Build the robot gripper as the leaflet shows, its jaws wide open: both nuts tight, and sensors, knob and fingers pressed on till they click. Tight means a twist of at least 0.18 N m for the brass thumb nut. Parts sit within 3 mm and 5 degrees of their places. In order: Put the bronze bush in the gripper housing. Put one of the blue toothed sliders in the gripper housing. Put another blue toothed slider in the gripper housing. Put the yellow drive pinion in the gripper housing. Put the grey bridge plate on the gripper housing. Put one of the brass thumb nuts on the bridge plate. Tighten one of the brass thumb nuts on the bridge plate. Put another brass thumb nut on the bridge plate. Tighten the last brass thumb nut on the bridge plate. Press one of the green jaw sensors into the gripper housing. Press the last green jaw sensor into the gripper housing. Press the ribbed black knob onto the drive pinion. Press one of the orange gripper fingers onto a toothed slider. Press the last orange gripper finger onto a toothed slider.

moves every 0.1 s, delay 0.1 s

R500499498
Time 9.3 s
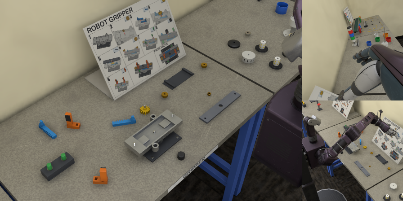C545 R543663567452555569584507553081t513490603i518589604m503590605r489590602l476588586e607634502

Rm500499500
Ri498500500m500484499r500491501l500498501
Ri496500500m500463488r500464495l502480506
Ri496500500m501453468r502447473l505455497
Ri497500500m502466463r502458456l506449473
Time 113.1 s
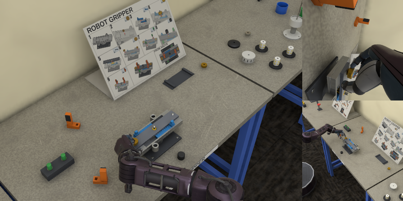C545 R488747446548558566419500559020t513519604i513565605m505536563r492533555l482533550e546710374

R518500516t500499500
R507500516i500490499
R485499521i501489499
R473499516i501491499
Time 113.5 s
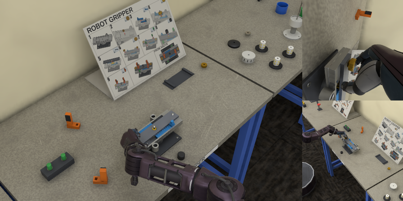C545 R492747453549558565420500560019t513517604i512562605m505536563r492533555l482533550e542709374

R476499503i500499500
R486499489i500503500
R488498483
R486498482t503507500
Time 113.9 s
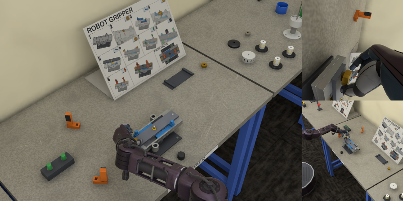C545 R486747455549558565420500560024t510511605i513560605m505536563r492533555l482533550e537709374

R483498484t503508499
R493499482t503511499e507499501
R514500478t503512499
R527500482t500503500
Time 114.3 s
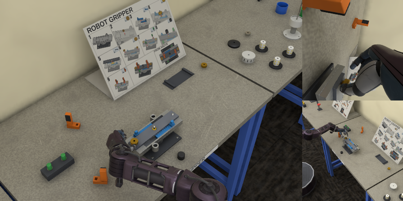C545 R481747449549557566420500560020t513516604i513561605m505536563r492533555l482533550e536710374

R523499495t499498500
R512499508
R510500516t499497500i499498500
R513500517i499495500
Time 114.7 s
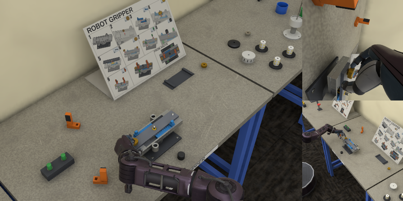C545 R488747446548558566419500559020t513518604i514565605m505536563r492533555l482533550e546710374

R518500515
R508500516i500491500
R486499521i500489499
R473499516i501491499
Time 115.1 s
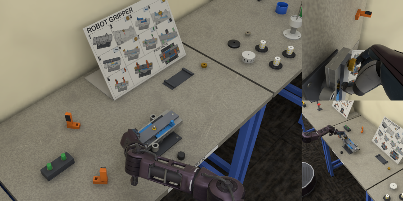C545 R493747452549558565420500560022t513517604i512566605m505536563r492533555l482533550e546709374

R475499503i500499500
R486499490i500503500
R489498483t502505500
R486498482t503507500i500502500
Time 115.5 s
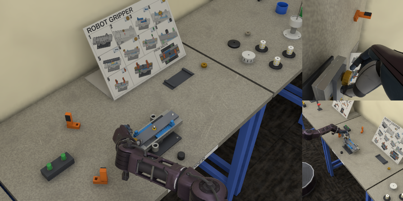C545 R486747455549558565420500560025t510511605i513560605m505536563r492533555l482533550e537709374

R483499484t503509500
R493499482t503511499e506498501
R514499477t503512499
R527499482t501504499
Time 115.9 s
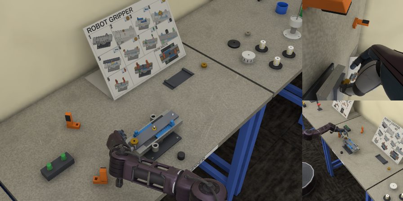C545 R481747449549557566420500560020t513516605i513561605m505536563r492533555l482533550e536710374

R523500495t499498500
R512500508
R510500516t499497500
R514500517i500496500
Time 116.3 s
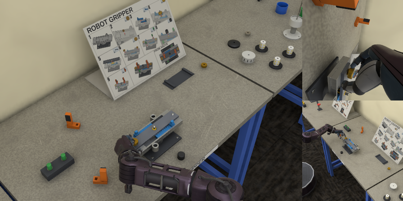C545 R488747445548558566419500559019t513519604i513565605m505536563r492533555l482533550e546710374

R518500516t500499500i500494500
R516500511i500490500
Ri500489500
Ri500489499
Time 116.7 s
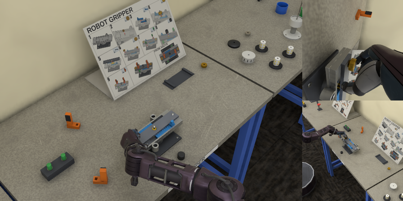C545 R494747452549558566420500560022t513517604i512567606m505536563r492533555l482533550e547709374

Ri501489499
Ri502489499
Ri502489499
hold
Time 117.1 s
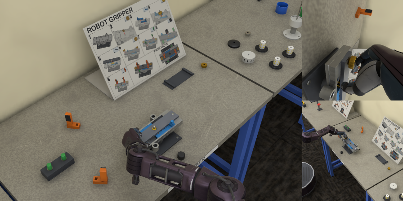C545 R494747452549558565420500560021t513517604i511564605m505536563r492533555l482533550e547709374

R499500498i502489499
R487500507
R473500516i502489498
R472500510
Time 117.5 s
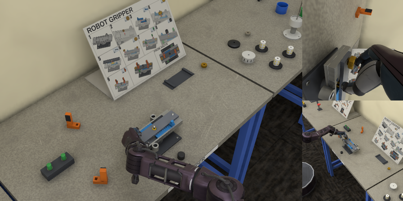C545 R491747454549558565420500560016t513517604i513556605m505536563r492533555l482533550e540709374

R480499497i500505500
R488499486i499508501
R488498483t502506500i499508501
R485499483t503508500i499504501
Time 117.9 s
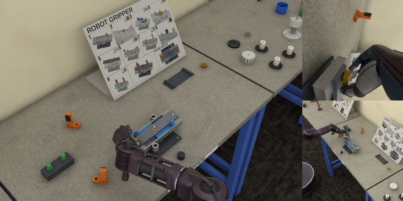C545 R486747455549557565420500560023t511511604i513557604m505536563r492533555l482533550e536709374

R484499484t503510500
R500499480t503512499e514499502
R521499477t502510499
R528499486t500501500
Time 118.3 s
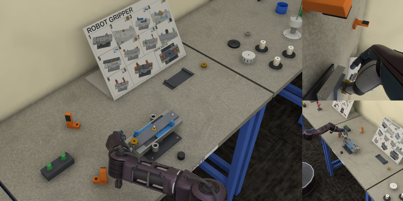C545 R481747448549557566420500560018t513518605i513562605m505536563r492533555l482533550e537710374

R519500501t499497500
R510500512t499496500
R511500517
R516500517i500495499
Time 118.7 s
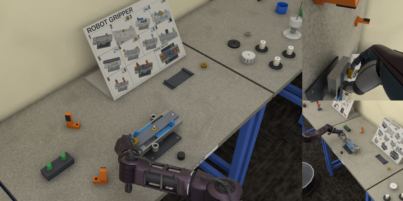C545 R488747446548558566419500559020t513518604i513565606m505536563r492533555l482533550e546710374

R516500515i500492499
R499500518i500489499
R479499521i500490499
R473499511i500495500
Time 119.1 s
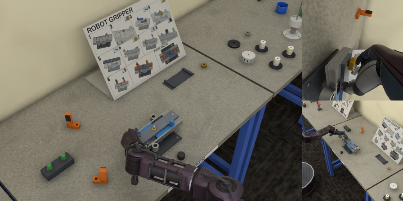C545 R493748453549558565420500560020t513517604i512563605m505536563r492533555l482533550e545709374

R480499496i500501500
R488498486i500503501
R488498483t502506500
R484499483t503507500
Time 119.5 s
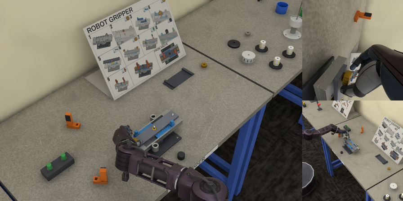C545 R486748454549558565420500560025t511511605i513561605m505536563r492533555l482533550e537709374

R484499484t503509500
R501499480t503512500e515499502
R522500477t502510499e536499503
R528500487t500501500
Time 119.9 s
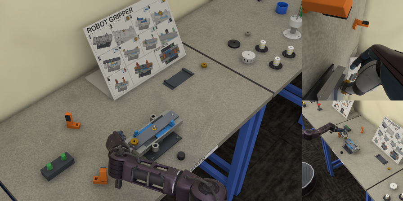C545 R483747447549557566420500560017t513519605i513561606m505536563r492533555l482533550e542710374

R519499501t499497500
R510499512
R512500517
R515500517i499495499
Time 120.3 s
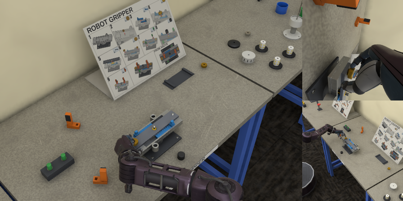C545 R488747447548558566419500559021t513518605i513566606m505536563r492533555l482533550e546709374

R517500516
R500499519i500490499
R479499521i501490499
R472499511i501495500
